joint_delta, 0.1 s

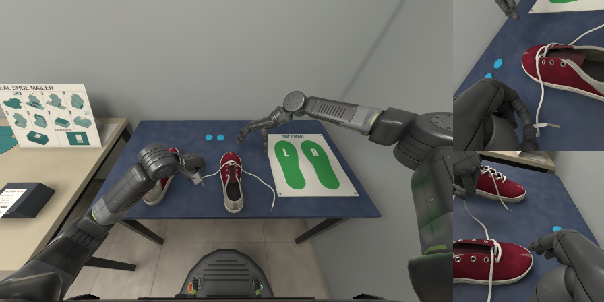R joints 94 37 -104 77 129 -52 -32, 523 -107 148, -28 14 -95, 47 88 -1, 96, tips 15 -12 123, 21 104 125, 4 106 125, -13 107 122, -28 101 104. L joints 32 32 -37 127 35 -92 26, 400 109 105, -5 2 -100, -88 48 5, 0, tips 18 -39 107, 19 -51 108, 7 -44 68, -10 -41 60, -21 -40 55. Torso joints 276. Base. Head 0 46. Camera 99 0 603, 66 0 -75, 0 -100 0

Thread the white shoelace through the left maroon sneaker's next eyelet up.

R500500500499500500500500t501500500i500502500m500500500r500500500l499503498 L535442458480392445572500t500497498i501504498m500500500r500500499l500500499 B500500500
